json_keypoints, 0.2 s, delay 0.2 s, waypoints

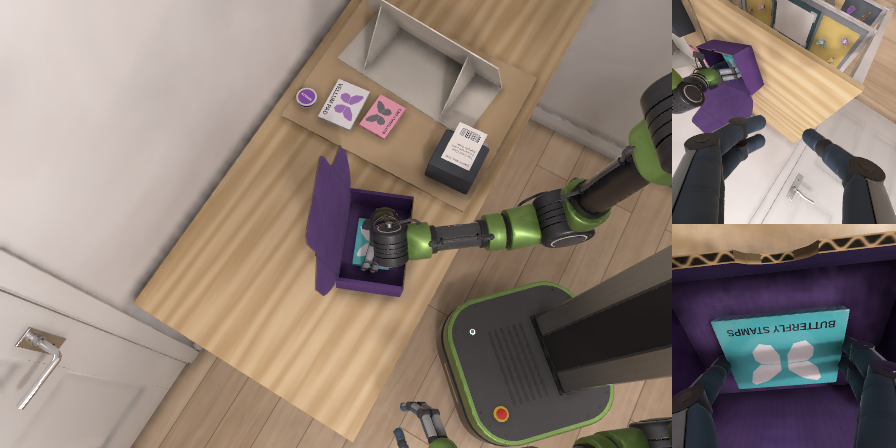R 466 -358 823, 14 -6 -99, 41 91 0, 115, tips 0 -67 146, 12 66 147, -12 65 147. L 534 57 1020, 25 -71 -66, 53 67 -52, 40, tips 0 29 146, 12 -28 146, -12 -28 146. Base. Camera 657 26 2144, -8 -32 -94, -97 26 0
{"right": {"points": [449.1, -350.4, 941.4, 438.7, -419.6, 822.8, 493.4, -296.1, 822.8], "thumb": [0.0, -66.6, 146.1], "index": [11.5, 65.7, 146.9], "middle": [-11.5, 65.5, 147.3]}, "left": {"points": [503.8, 141.5, 1099.2, 549.6, 76.9, 1004.3, 518.3, 36.7, 1035.3], "thumb": [0.0, 29.0, 145.5], "index": [11.5, -27.8, 146.5], "middle": [-11.5, -27.7, 146.4]}, "base": [0.0, 0.0, 0.000]}

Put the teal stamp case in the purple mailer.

{"right": {"points": [448.3, -349.9, 938.8, 438.0, -422.3, 820.4, 493.4, -292.7, 820.2], "thumb": [0.0, -70.3, 145.8], "index": [11.5, 69.6, 146.5], "middle": [-11.5, 68.5, 147.3]}, "left": {"points": [503.7, 142.2, 1099.1, 550.2, 78.1, 1003.9, 518.0, 36.9, 1035.5], "thumb": [0.0, 29.5, 145.3], "index": [11.5, -27.2, 146.4], "middle": [-11.5, -27.9, 146.4]}, "base": [-0.2, -0.2, 0.000]}
